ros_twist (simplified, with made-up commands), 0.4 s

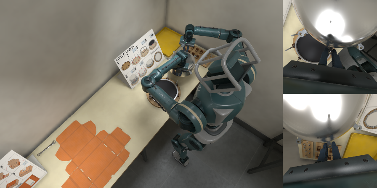R 500 -284 179, 0 0 -100, 85 52 0, 14. L 375 -78 181, 0 0 -100, -85 -52 0, 14. Base. Camera -118 605 1381, 40 -27 -88, -65 -76 -6

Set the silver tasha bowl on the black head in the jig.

right_twist: {linear: {x: -0.033, y: 0.206, z: 0.001}, angular: {x: 0.00, y: 0.00, z: 0.00}}
right_gripper: {position: 0.000}
left_twist: {linear: {x: -0.032, y: 0.206, z: 0.000}, angular: {x: 0.00, y: 0.00, z: 0.00}}
left_gripper: {position: 0.000}
cmd_vel: {linear: {x: 0.000, y: 0.000}, angular: {z: 0.000}}
